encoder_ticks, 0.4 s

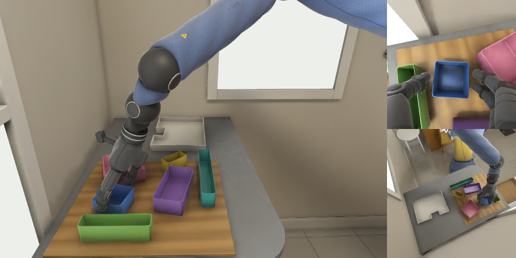R joints 113 -2 -128 82 -49 6 -104, 921 174 68, 37 7 -93, 19 -98 0, 94, tips 0 -59 177, 15 57 178, -15 57 178. Torso joints 598. Base. Camera 486 618 506, 38 -83 -40, -91 -42 1
3332,2023,596,2976,1495,2118,862,94,0,-59,177,15,57,178,-15,57,178,598,0,0,2048

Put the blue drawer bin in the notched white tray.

3326,2019,586,2977,1507,2111,867,94,0,-59,177,15,57,178,-15,57,178,598,0,0,2048
